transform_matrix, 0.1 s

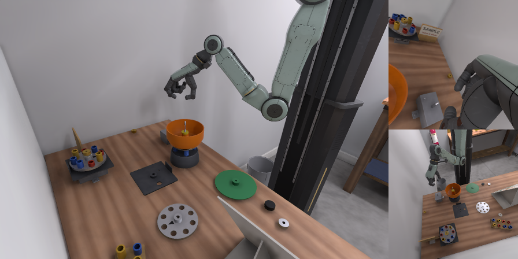R 437 -232 1076, 1 -1 -100, 88 -48 1, 21, tips 22 28 129, 23 84 130, 8 53 90, -13 48 79. Base. Camera 690 592 1401, -32 -82 -48, -94 35 3
matrix: 0.484 0.875 0.011 0.437 0.875 -0.484 -0.011 -0.232 -0.005 0.015 -1.000 1.076; gripper: 0.021; thumb: 0.022 0.028 0.129; index: 0.023 0.084 0.130; middle: 0.008 0.053 0.090; ring: -0.013 0.048 0.079
base: 0.000 0.000 0.000

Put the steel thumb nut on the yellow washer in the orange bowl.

matrix: 0.484 0.875 0.017 0.432 0.875 -0.484 -0.011 -0.233 -0.002 0.020 -1.000 1.078; thumb: 0.023 0.028 0.129; index: 0.023 0.085 0.130
base: -0.037 0.000 0.000
